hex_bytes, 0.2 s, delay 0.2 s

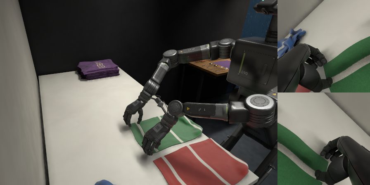R -11 614 843, -2 100 -1, -88 -2 -47, 38, tips 15 20 124, 21 73 125, 4 73 125, -12 74 122, -28 76 109. L 76 615 655, -2 100 -1, 89 2 46, 37, tips 15 -21 124, 21 -73 125, 4 -73 125, -12 -74 122, -28 -75 109. Base. Camera 1442, 1 45 89, 100 -2 0

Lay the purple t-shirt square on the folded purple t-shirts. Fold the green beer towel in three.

7D37F68128008008009AB80080080080080080080080080080080080080080080082E8058128008008009C4800800800800800800800800800800800800800800800800800800
